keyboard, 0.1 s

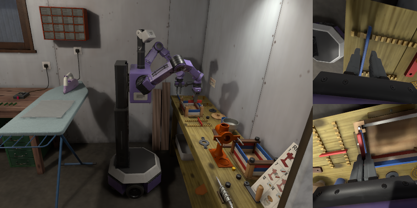R 347 612 1615, 0 100 0, -9 0 100, 6. L 258 692 2034, 0 100 0, 100 0 9, 24. Base. Camera 760, 1 38 93, 100 -4 0

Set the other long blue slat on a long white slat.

R> f8 s1 x6 L> d2 f9
